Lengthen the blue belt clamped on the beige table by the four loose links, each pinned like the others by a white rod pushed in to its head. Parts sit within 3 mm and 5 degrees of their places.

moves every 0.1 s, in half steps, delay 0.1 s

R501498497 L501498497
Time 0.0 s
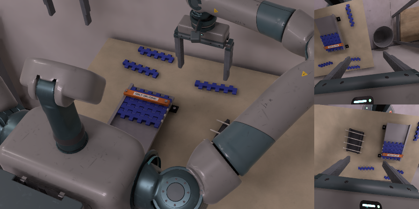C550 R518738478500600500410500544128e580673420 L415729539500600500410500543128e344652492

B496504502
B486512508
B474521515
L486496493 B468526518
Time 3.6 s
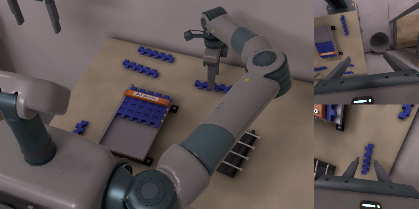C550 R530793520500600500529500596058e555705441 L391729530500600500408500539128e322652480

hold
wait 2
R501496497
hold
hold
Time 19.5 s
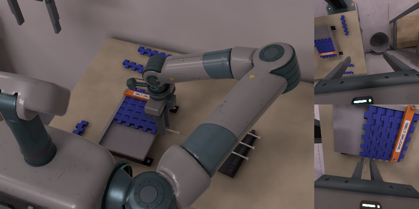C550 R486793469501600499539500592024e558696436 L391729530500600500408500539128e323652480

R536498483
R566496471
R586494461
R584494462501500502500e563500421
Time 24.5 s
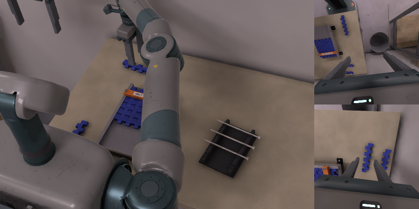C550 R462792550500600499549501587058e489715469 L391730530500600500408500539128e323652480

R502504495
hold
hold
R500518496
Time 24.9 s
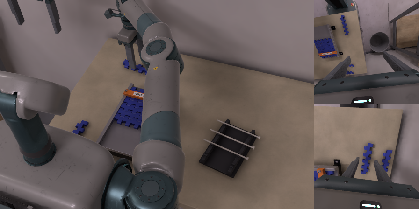C550 R462794550500600500549500587058e489716469 L391729530500600500408500539128e323652480

R499536498
R498548496
R500544496
R500532496
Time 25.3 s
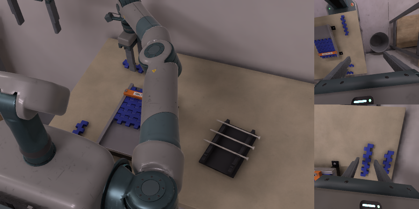C550 R462799550500600500549500587058e487720469 L391729530500600500408500539128e323652480

R502522495
hold
R502502495
hold
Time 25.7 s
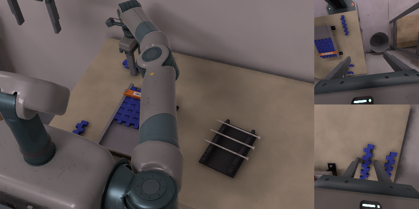C550 R462803550500600500549500587058e486722469 L391729530500600500408500539128e323652480

R501498493500500500460
R501498493500500500460
R501498493500500500460
R500498496500500500490
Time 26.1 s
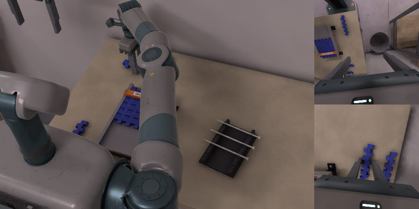C550 R462804550500600500549500587037e486723469 L391729530500600500408500539128e323652480

R502498495500500500490
R500498494500500500490
hold
R501498493
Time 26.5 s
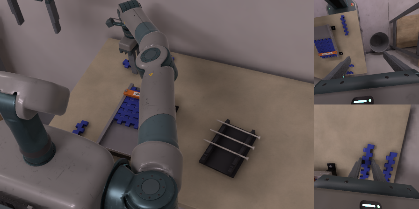C550 R462804551500600500549500587037e485723469 L391729530500600500408500539128e323652480

hold
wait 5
R503498490
R502498488
hold
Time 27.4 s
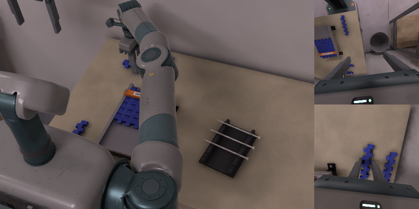C550 R462804550500600500549500587037e486722469 L391729530500600500408500539128e323652480

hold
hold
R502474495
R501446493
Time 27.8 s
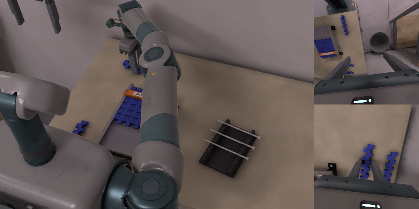C550 R462803550500600499549501587037e487722469 L391729530500600500408500539128e323652480

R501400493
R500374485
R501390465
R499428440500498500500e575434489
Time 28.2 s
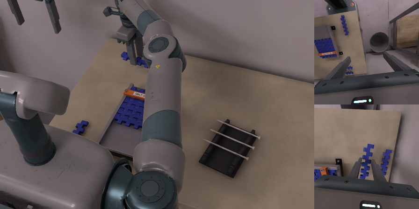C550 R462785548500600500549500587029e494710469 L391729530500600500408500539128e323652480

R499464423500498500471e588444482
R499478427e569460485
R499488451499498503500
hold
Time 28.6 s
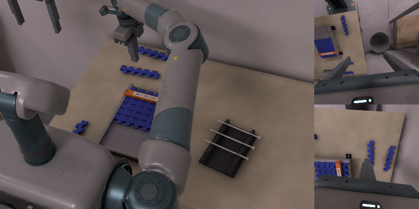C550 R462780537501600501548499588000e508701465 L391729530500600500408500539128e323652480

hold
hold
R500510504500496500540
R501522513500490500540
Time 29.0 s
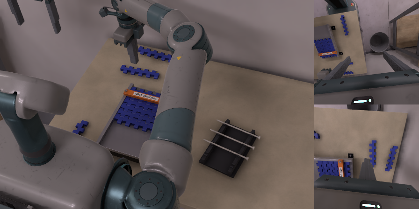C550 R461781537500600500547500588016e508701465 L391730530500600500408500539128e323652480

R501546528500482500540
R499562539500476500518
R498564538500476500500
R499548529502480499500
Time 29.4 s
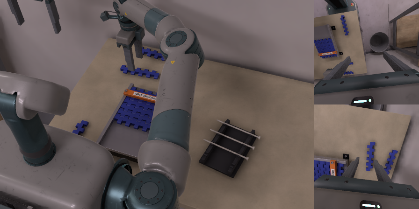C550 R461790543500600499536501593058e500710468 L391729530500600500408500539128e323652480

R502526514
hold
R502500499
hold
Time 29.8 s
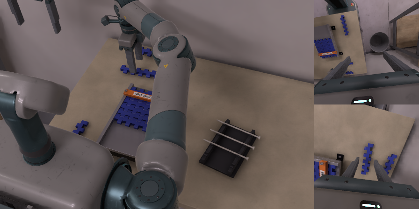C550 R461794545500600500532500595058e498713468 L391729530500600500408500539128e323652480

R499498498500500500500
hold
hold
R503516497
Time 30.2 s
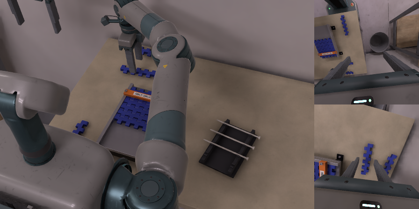C550 R461794545500600500532500595058e497713468 L391729530500600500408500539128e323652480

R504536498
R504548498
R501544497
R501532497
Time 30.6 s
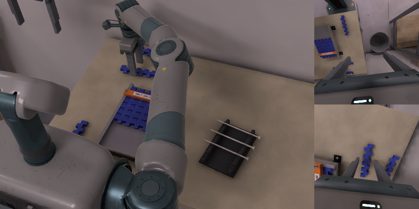C550 R461800546500600500531500595058e496717469 L391729530500600500408500539128e323652480

R500522496
hold
hold
hold
